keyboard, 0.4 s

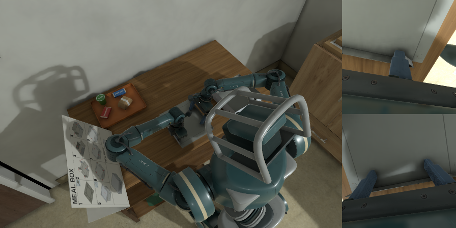R 59 1060 682, -33 92 -19, -50 0 87, 100. L -44 1056 547, -1 100 -1, 52 0 -85, 0. Base. Camera 1075, -6 83 55, 100 8 0

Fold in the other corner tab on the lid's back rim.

R> x1 L> d17 s6
